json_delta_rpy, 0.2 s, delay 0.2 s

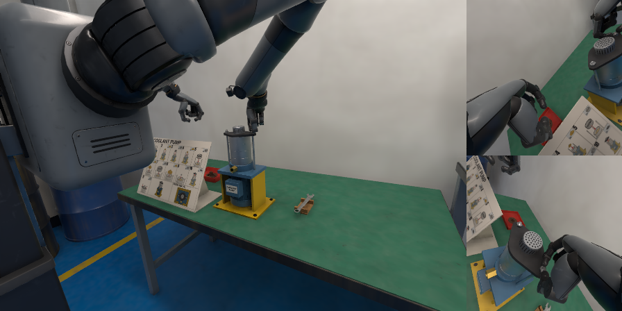R 582 -50 311, 0 -1 -100, 81 58 -1, 1, tips 17 33 107, 25 57 109, 6 44 67, -13 40 59. L 552 254 351, 1 0 -100, -97 26 -1, 6, tips 18 -31 108, 25 -62 109, 6 -43 74, -13 -40 67. Base. Camera -94 -499 456, 74 61 -27, 62 -78 -8

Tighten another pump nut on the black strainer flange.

{"right": {"position": {"x": -1.9, "y": -1.2, "z": -0.1}, "rotation": {"roll": 0.3, "pitch": -0.2, "yaw": -23.6}, "grip": 0.00, "middle": {"middle_x": 0.0, "middle_y": 1.0, "middle_z": -1.5}}}
